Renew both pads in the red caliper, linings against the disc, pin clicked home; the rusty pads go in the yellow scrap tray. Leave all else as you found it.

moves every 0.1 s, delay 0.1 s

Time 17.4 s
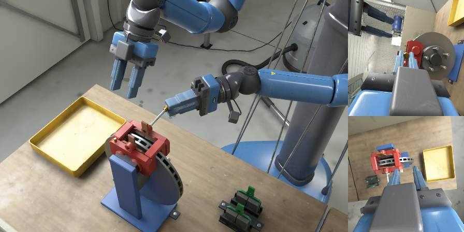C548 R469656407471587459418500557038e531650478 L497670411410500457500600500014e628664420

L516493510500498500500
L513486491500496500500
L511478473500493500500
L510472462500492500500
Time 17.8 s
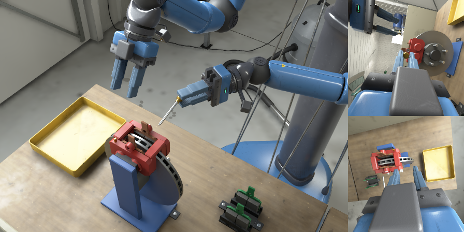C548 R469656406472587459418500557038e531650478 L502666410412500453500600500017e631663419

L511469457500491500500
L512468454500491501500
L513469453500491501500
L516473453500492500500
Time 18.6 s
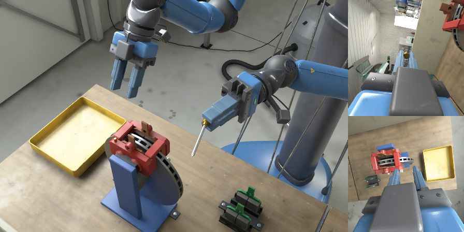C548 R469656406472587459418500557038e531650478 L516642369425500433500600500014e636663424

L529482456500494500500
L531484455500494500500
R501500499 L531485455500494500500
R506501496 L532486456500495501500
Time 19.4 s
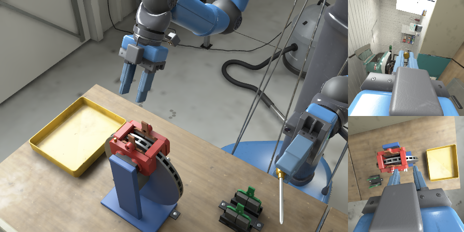C548 R476656402471587459418500557038e534650477 L544629330437500423500600500014e630663430

R523500476500500499500 L525493469500497500500
R513505482 L519494477500498500500
R504508490 L513496484500498500500
R500506497 L507498492
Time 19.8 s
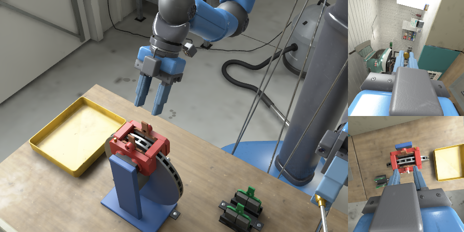C548 R484657393472587459418500557038e537649472 L554626318440500420500600500014e624664427

R499502500
hold
hold
hold
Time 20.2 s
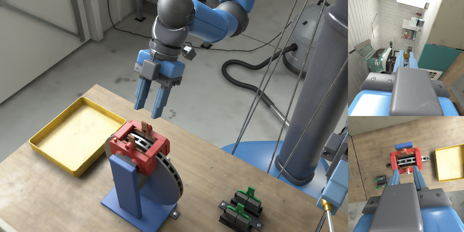C548 R483658392472587459418500557038e537649472 L555626316441500420500600500014e624664425

hold
R499505498 L500499500
R497510496
R495514494
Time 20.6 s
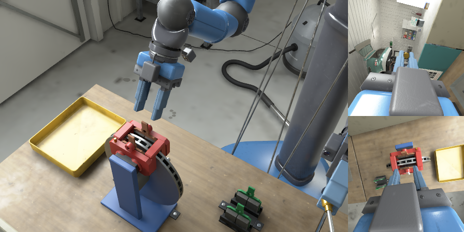C548 R483659391472587459418500557038e538649472 L555626316441500420500600500014e624664425

R494516492
R496514493500500501500
R497510496
R499505498
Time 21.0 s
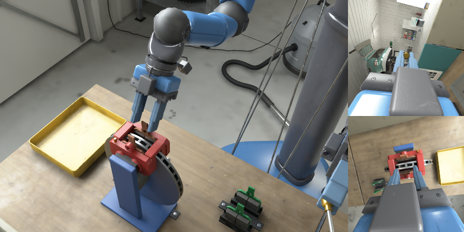C548 R481666388472587459418500557038e538649472 L555626316441500420500600500014e624664425

hold
hold
R500500501500500500462
hold
hold
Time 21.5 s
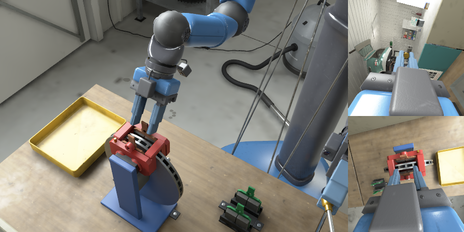C548 R481667388471587459418500557038e538649472 L555626316441500420500600500014e624664425

R500499500
hold
hold
R500498500
R500491500
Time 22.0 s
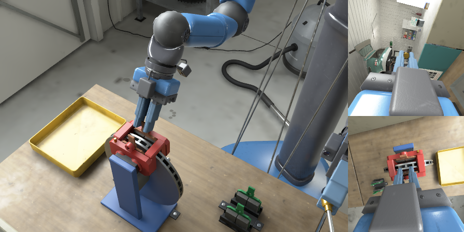C548 R481667388472587459418500557018e538649472 L555626316441500420500600500014e624664425

R500482500
R500471500
R500462500
R497460502
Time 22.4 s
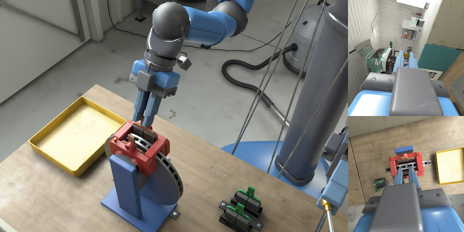C548 R480659388472587459418500557018e536648470 L555626316441500420500600500014e624664425

R492463506499500501500
R479477515496499503500
R466492525494500504500
R460503531493500504500
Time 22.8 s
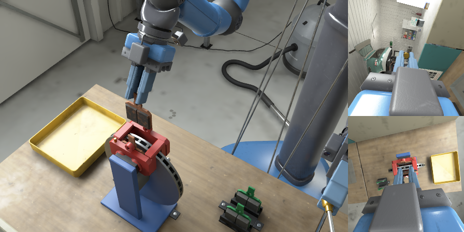C548 R476645391470585457417499556018e531644467 L555626316440500420500600500014e624664425

R459511533493500504500
R460517532493500505500
R462523529493500506500
R466529526494500505500
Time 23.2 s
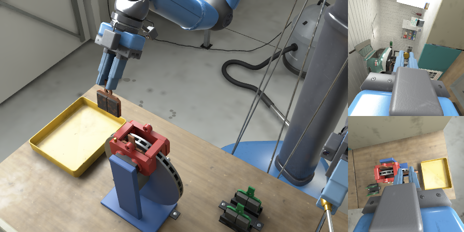C548 R458649405465578448417500556018e528649480 L555625317440500420500600500014e623664425

R469534524494500505500
R472539521494500505500
R476543518494500504500
R479546515494501504500
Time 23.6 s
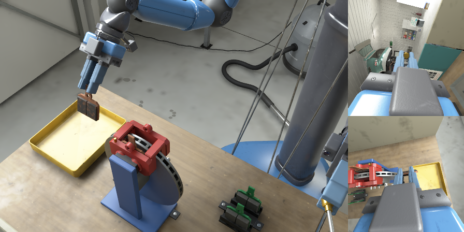C548 R443664416460570441417499556018e529653490 L555626316440500420500600500014e624664425

R482548513494501504500
R484549511495500504500
R485549510495500503500
R487550509495500503500
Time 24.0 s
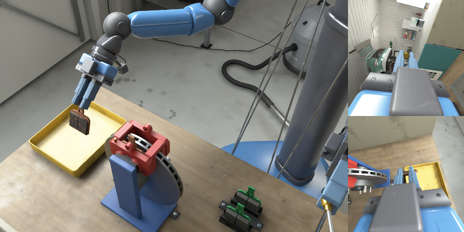C548 R434685422455561435417500556018e532656496 L555625316440500420500600500014e623664425

R490550508496500503500
R494546505497500503500
R497538502498500502500
R500528500499500501500
